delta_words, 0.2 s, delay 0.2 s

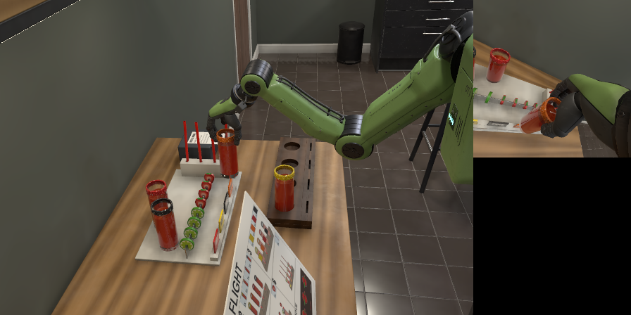R -64 594 1009, 5 100 8, -86 0 51, 45, tips 15 15 124, 24 75 125, 6 75 126, -10 43 56. Base. Camera 1644, -3 55 84, 100 6 0

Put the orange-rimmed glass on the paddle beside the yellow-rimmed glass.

R right 69 down 13 away 10 cw 10 close 15t501521496i499489498m500488497r500499500 B500500500
